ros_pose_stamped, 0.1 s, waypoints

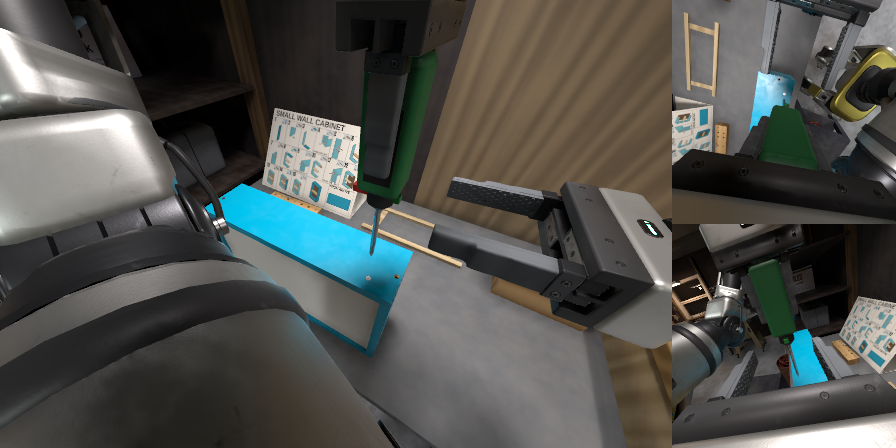R 272 110 412, -34 94 -6, 94 33 -6, 76. L 251 178 452, 0 -1 -100, -94 -35 1, 42. Base. Head 50 44. Camera 93 63 543, 46 55 -70, 77 -64 0
right_pose: {position: {x: 0.2720, y: 0.1101, z: 0.4115}, orientation: {x: -0.437, y: -0.583, z: -0.377, w: 0.572}}
right_gripper: {position: 0.0764}
left_pose: {position: {x: 0.2510, y: 0.1776, z: 0.4520}, orientation: {x: 0.820, y: -0.572, z: 0.001, w: 0.004}}
left_gripper: {position: 0.0418}
base: {forward: 0.0000, left: 0.0000, turn_left: 0.000}
head: {pan: 0.871, tilt: 0.769}

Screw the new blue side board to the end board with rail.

right_pose: {position: {x: 0.2698, y: 0.1199, z: 0.4135}, orientation: {x: -0.414, y: -0.579, z: -0.400, w: 0.577}}
left_pose: {position: {x: 0.2509, y: 0.1773, z: 0.4534}, orientation: {x: 0.820, y: -0.573, z: 0.003, w: 0.002}}
left_gripper: {position: 0.0315}
head: {pan: 0.865, tilt: 0.768}
